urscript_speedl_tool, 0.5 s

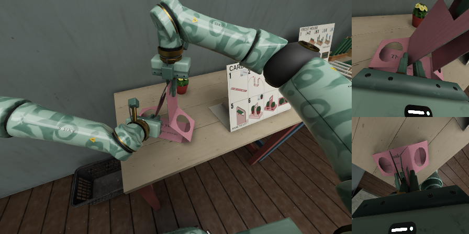R -13 270 372, 1 100 0, 97 -1 -26, 2. L -84 373 345, 23 49 84, 97 -1 -25, 15. Base. Head -11 47. Camera 1290, 0 73 68, 100 0 0

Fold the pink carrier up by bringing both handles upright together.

speedl(in_tool([0.000, 0.000, 0.000, 0.00, 0.00, 0.00]), a=5) # right
rq_move(255) # right
speedl(in_tool([0.000, 0.011, -0.001, -0.18, 0.00, 0.10]), a=5) # left
rq_move(208) # left
set_base([0.000, 0.000, 0.000])
set_head([0.00, 0.00])
